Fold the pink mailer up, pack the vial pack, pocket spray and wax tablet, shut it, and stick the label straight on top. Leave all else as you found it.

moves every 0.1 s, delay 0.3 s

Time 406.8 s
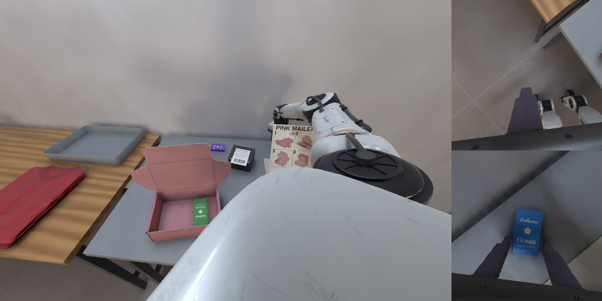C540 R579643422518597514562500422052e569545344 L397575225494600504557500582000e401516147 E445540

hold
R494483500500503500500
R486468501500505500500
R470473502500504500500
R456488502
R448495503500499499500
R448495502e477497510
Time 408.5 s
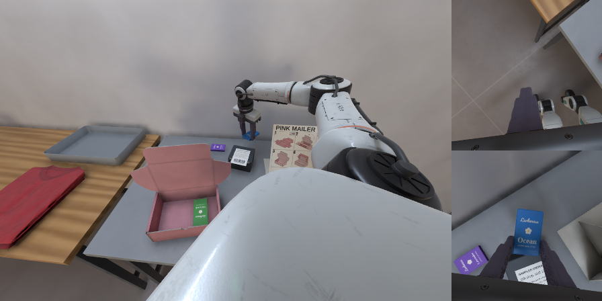C540 R529612412518597519571501429051e568535345 L397576225494600504557500582000e401516147 E445540

R479472466498490500500
R483476461497490501500
R487480455496489501500
R489483451495488501500
R489484449494488501500
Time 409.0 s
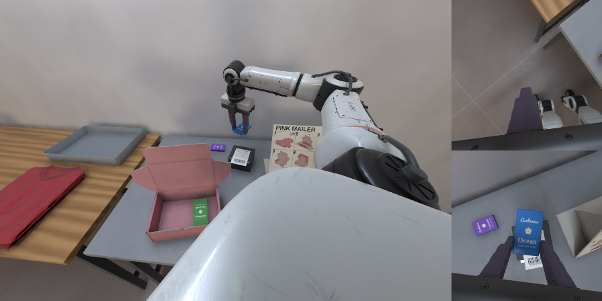C540 R517594395514597521582501443051e571533343 L397576225495600504557500582000e401516147 E445540

R490485449494489501500
R491486449494489502500
R491486448494488502500
R490485448494488501500
R490486448494487501500
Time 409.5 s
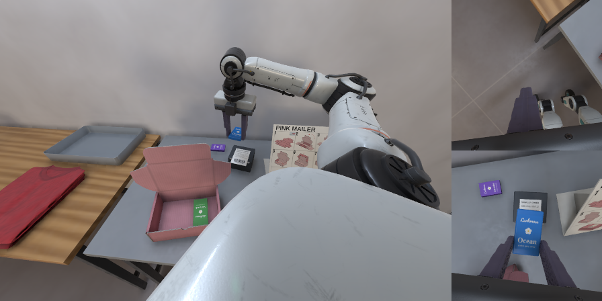C540 R511584369507598516593500462051e577534341 L397576225495600504557500582000e401516147 E445540

R492488448491485501500
R494490448489483501500
R495493449486481500500
R495496451485479500500e493493502
R491503457487481500500e489492504
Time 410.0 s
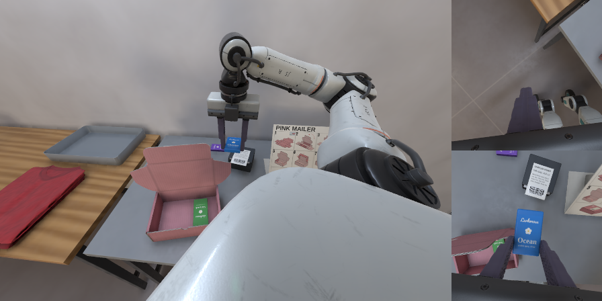C540 R506576341501600507599499487051e577533341 L397576225495600504557500582000e401516147 E445540

R484510465490485500500e483489506
R474519475495489500500e474487509
R466525484499493501500e468489511
R462530489502496502500e463492511
R459532491504498503500e458492509
